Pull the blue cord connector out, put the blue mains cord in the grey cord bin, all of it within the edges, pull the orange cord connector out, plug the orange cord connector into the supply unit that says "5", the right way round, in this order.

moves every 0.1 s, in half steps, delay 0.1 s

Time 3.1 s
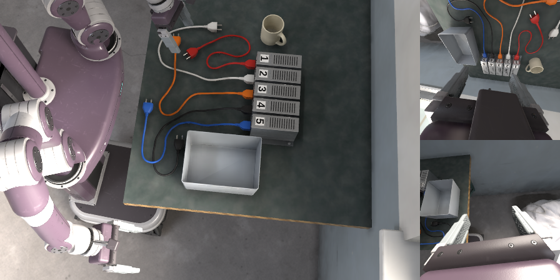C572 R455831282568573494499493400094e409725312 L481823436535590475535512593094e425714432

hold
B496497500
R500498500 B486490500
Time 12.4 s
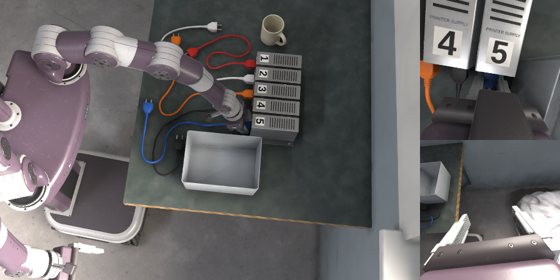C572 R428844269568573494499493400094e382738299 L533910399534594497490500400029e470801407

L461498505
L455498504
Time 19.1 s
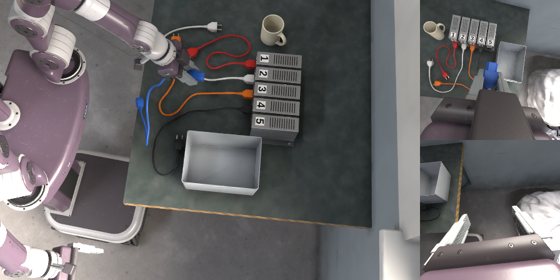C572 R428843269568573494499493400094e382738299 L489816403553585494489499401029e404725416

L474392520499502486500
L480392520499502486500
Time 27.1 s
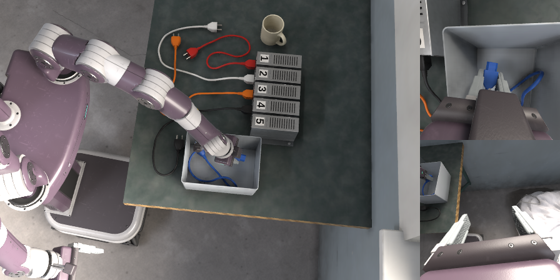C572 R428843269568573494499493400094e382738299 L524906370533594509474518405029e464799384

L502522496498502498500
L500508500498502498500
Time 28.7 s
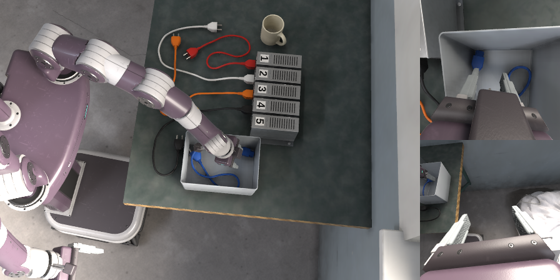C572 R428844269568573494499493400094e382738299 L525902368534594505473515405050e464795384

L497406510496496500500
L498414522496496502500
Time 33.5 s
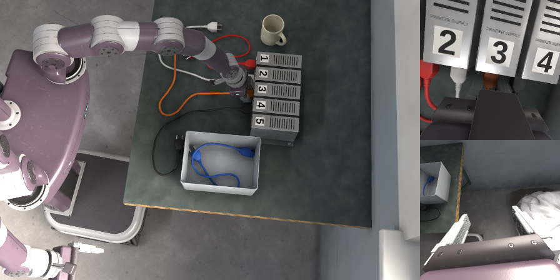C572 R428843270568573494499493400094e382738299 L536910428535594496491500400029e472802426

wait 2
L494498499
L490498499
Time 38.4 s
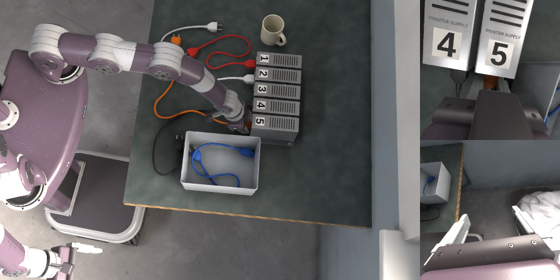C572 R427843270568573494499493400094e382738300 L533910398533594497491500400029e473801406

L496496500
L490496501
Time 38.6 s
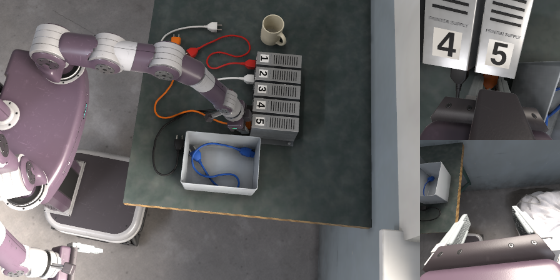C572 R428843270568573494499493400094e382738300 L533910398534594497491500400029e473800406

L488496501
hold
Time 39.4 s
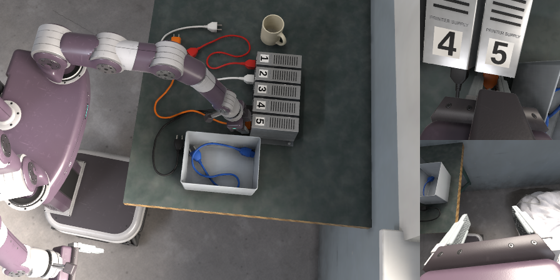C572 R428843270568573494499493400094e382738300 L533910398535594497491500400030e473799406

hold
L502498502
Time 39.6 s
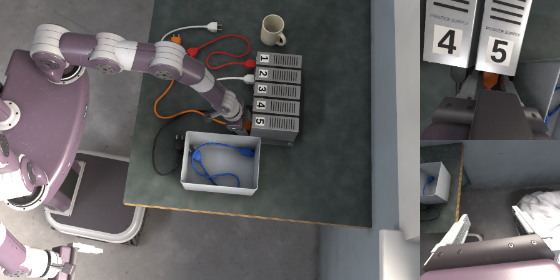C572 R427843269568573494499493400094e382738300 L533910398535594497491500400050e473799406

L498490502
L492480501
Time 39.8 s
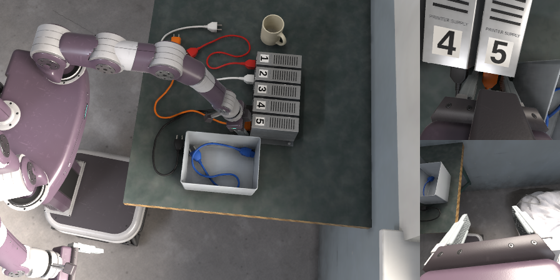C572 R428844269568573494499493400094e382738300 L533910398535594497491500400050e473799406

L484466501
L478454502
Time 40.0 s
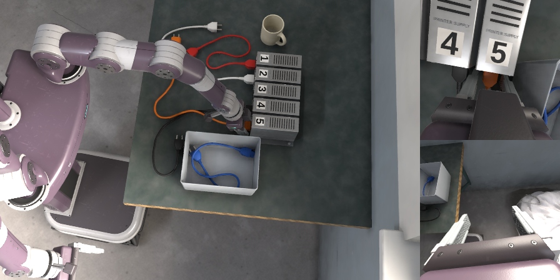C572 R428843270568573494499493400094e382738300 L533908399535594497491500400050e473797406

L470440503
L461430505
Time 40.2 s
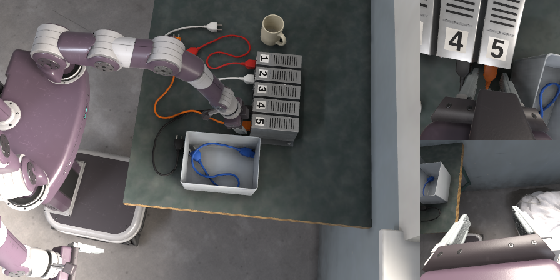C572 R428843269568573494499493400094e382738300 L531903399535593497491500400050e472791406

L453422504
L445424503
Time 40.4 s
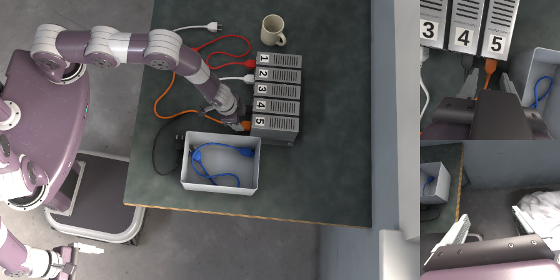C572 R428843269568573494499493400094e382738300 L527895399536593497491500400050e470782406

L445432503
L449444503502498500500
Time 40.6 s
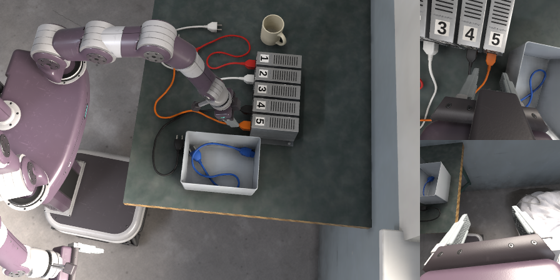C572 R428843269568573494499493400094e382738300 L522886400535593496491500400050e467773407

L460460502
L472476501e474478498
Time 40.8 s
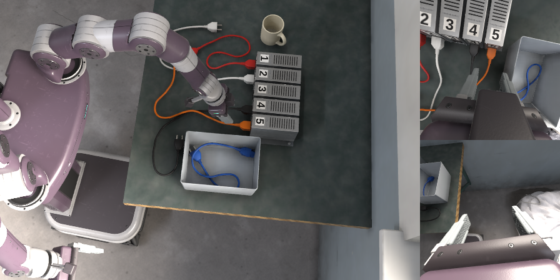C572 R428843269568573494499493400094e382738300 L517880400535594497491500400050e463766407

L484490501e490488497
Le500498498
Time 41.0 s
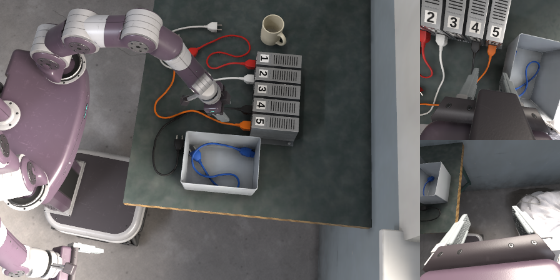C572 R428843269568573494499493400094e382738300 L514877400536593497492500400050e459763407

hold
hold
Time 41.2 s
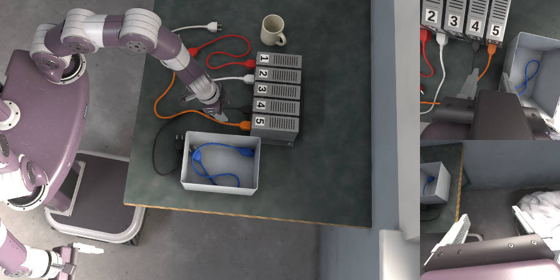C572 R428843269568573494499493400094e382738300 L513877400535594498492501400050e459763407

hold
R496498502
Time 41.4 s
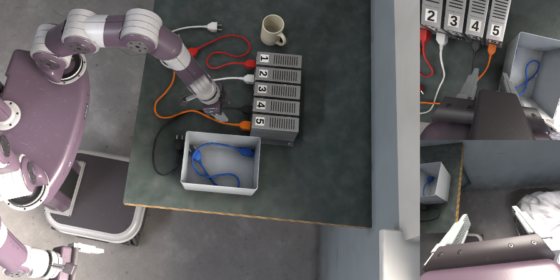C572 R428843269568573494499493400094e382738300 L514877400535594498492501400050e459763407

hold
L498498504
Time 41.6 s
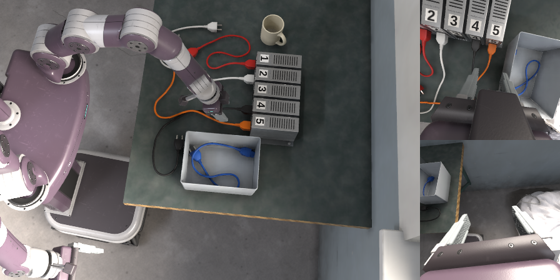C572 R428843269568573494499493400094e382738300 L513877400535594498492501400050e459763407

hold
L498498502
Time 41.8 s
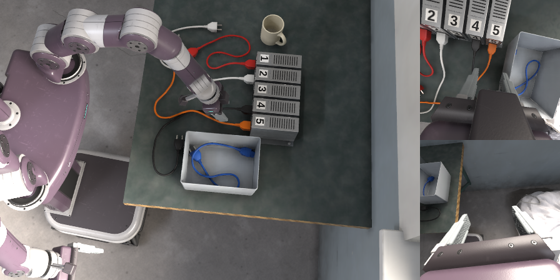C572 R428843269568573494499493400094e382738300 L513877400535594498492501400050e459763407

hold
hold
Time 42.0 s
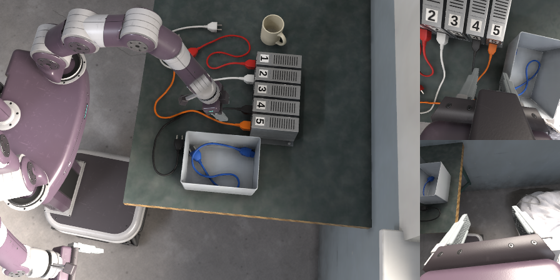C572 R428843269568573494499493400094e382738300 L513877400535594498492501400050e459763407

hold
hold
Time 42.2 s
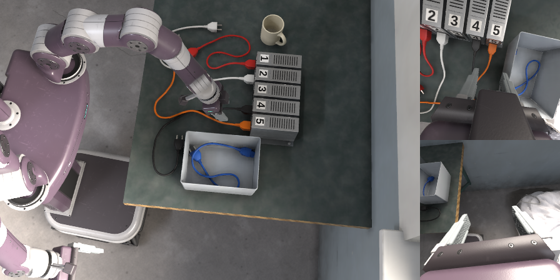C572 R428843269568573494499493400094e382738300 L513877400535594498492501400050e459762407

hold
hold
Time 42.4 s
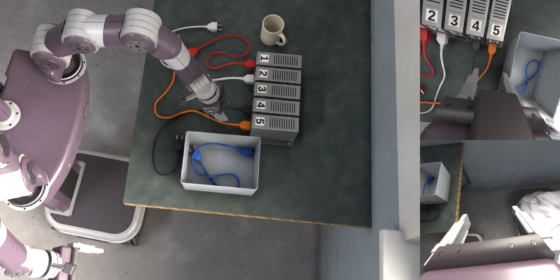C572 R428843269568573494499493400094e382738300 L513877400535594498492501400050e459763407

hold
hold
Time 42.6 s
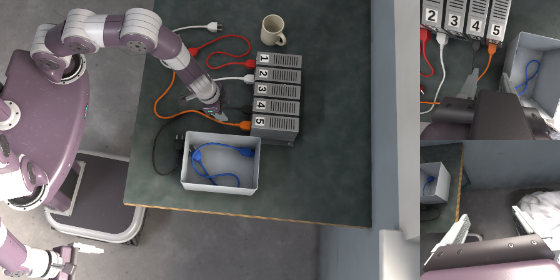C572 R428843269568573494499493400094e382738300 L513877400535594498492501400050e459763407

done
